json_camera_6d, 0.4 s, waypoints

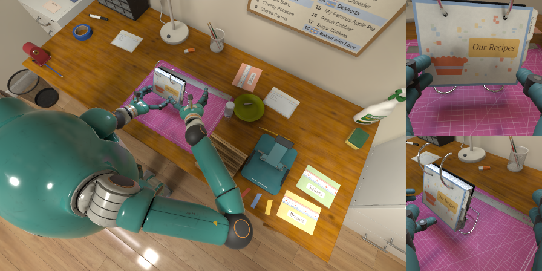R -60 -163 812, -16 -70 70, 98 -18 4, 126, tips 0 -75 145, 12 74 146, -12 74 146. L -213 -188 934, 59 -55 60, 79 56 -26, 100, tips 0 59 145, 12 -57 146, -12 -58 146. Base. Camera 948, -1 -35 -94
{"right": {"position": [-0.060, -0.163, 0.812], "rotation": [-0.095, -0.692, -0.715, 0.983, -0.177, 0.041], "gripper": 0.126, "thumb": [0.000, -0.075, 0.145], "index": [0.012, 0.074, 0.146], "middle": [-0.012, 0.074, 0.146]}, "left": {"position": [-0.213, -0.188, 0.934], "rotation": [0.188, -0.623, -0.760, 0.788, 0.558, -0.262], "gripper": 0.100, "thumb": [0.000, 0.059, 0.145], "index": [0.012, -0.057, 0.146], "middle": [-0.012, -0.058, 0.146]}, "base": [0.000, 0.000, 0.000]}

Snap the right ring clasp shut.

{"right": {"position": [-0.050, -0.191, 0.844], "rotation": [0.402, -0.816, -0.416, 0.871, 0.202, 0.447], "gripper": 0.126, "thumb": [0.000, -0.075, 0.145], "index": [0.012, 0.074, 0.146], "middle": [-0.012, 0.074, 0.147]}, "left": {"position": [-0.212, -0.191, 0.899], "rotation": [0.058, -0.485, -0.872, 0.833, 0.505, -0.226], "gripper": 0.100, "thumb": [0.000, 0.059, 0.145], "index": [0.012, -0.058, 0.146], "middle": [-0.012, -0.059, 0.146]}, "base": [0.000, 0.000, 0.000]}
